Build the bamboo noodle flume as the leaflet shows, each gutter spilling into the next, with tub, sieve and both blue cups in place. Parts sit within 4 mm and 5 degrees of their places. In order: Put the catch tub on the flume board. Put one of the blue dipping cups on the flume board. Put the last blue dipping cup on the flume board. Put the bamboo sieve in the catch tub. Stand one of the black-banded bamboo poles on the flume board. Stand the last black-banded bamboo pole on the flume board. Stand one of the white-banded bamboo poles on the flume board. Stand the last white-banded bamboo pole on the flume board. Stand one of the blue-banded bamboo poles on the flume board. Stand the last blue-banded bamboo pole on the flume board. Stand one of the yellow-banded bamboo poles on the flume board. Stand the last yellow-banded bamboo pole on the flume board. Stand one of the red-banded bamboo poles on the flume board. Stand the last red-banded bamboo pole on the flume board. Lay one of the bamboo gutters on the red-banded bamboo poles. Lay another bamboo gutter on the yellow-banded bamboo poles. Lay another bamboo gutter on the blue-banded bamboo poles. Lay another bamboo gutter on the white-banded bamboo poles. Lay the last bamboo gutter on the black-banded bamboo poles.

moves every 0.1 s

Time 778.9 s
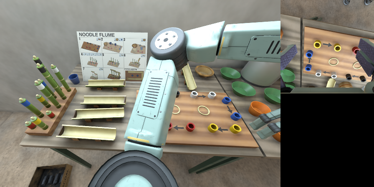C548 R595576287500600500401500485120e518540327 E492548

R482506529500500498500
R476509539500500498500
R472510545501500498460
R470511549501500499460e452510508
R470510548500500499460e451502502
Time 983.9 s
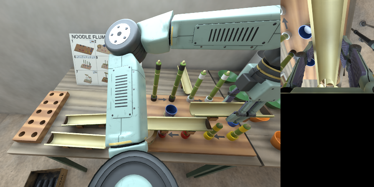C548 R572577303499600500497500400052e489535327 E492548

R538508486
R524508491
R513508495
R505505499
hold
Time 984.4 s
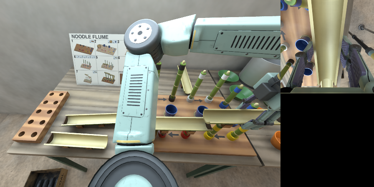C548 R584581299499600501497501400052e501535328 E492548

R500500500
hold
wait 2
R500503501
R500506501
R500509500
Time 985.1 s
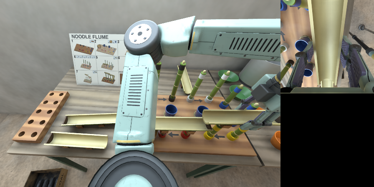C548 R584582299500600501497501400052e501536328 E492548

R500510500
R499509500
R499508500
R500506500
hold
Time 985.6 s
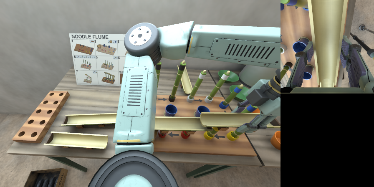C548 R584586299500600501497501400052e500538329 E492548

R500501500
hold
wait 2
R500501500500500500520
hold
hold
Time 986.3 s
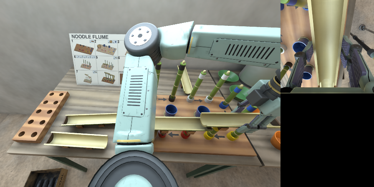C548 R584587299499600501497501400057e500538329 E492548

hold
R500500500
hold
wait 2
R500496500
R500490500
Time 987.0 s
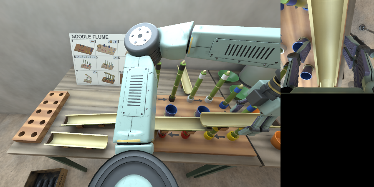C548 R584587299500600501497501400072e500538329 E492548

R500482500
R500476501
R500473504500503500500
R500474510500506500500
R498473522500510500500
